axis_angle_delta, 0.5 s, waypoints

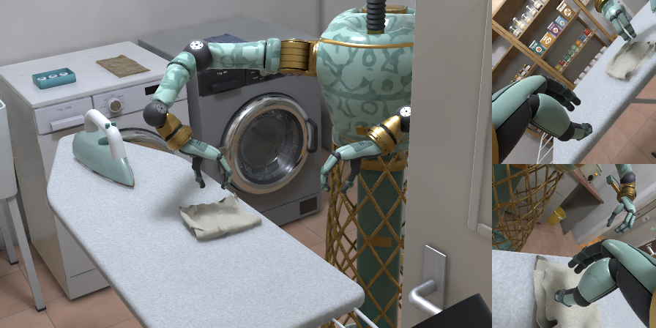R 324 -318 945, 0 10 -99, -7 99 10, 40, tips 12 13 105, 18 65 106, 3 66 105. L 365 -32 986, 27 -31 -91, -57 71 -41, 32, tips 13 -17 105, 18 -62 106, 3 -62 105. Camera 1613 223 1642, -85 -30 -42, -31 95 -6

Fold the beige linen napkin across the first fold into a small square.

right position: -2.5 2.8 -2.2; rotation: 0.92 0.14 -0.36 4.7; gripper: 4.0; thumb: 0.0 0.0 0.0; index: 0.0 0.0 0.0; middle: 0.0 0.0 0.0
left position: 0.0 0.0 0.0; gripper: 3.2; thumb: 0.0 0.0 0.0; index: 0.0 0.0 0.0; middle: 0.0 0.0 0.0
